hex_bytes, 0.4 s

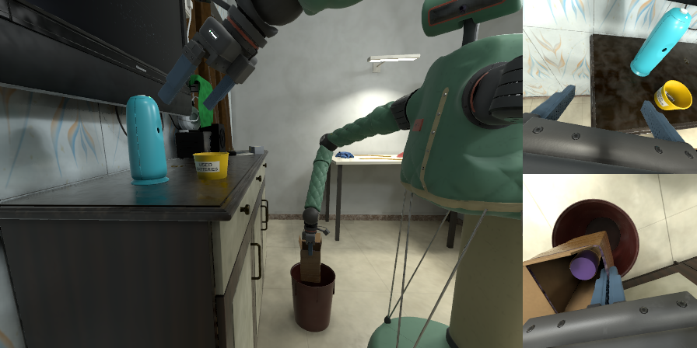R 252 644 1166, 0 100 0, -24 0 -97, 2. L -118 -60 418, -70 67 25, 33 0 95, 110. Base. Camera 1077, 0 17 98, 100 2 0

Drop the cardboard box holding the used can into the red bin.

800808BEE800800800FFF7FF7FC805800800800000800800800
